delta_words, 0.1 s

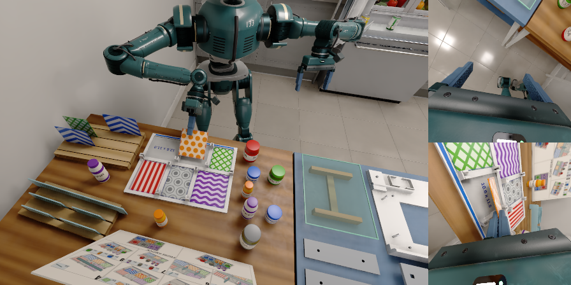R -73 624 543, -14 67 -73, -13 -74 -66, 1. L 417 526 717, 4 95 -29, -99 0 -13, 110. Base. Camera 710, 3 78 62, 100 -3 0

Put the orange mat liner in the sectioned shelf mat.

R down 1 away 1 tipaway 0 close 1 L right 0 B500500500
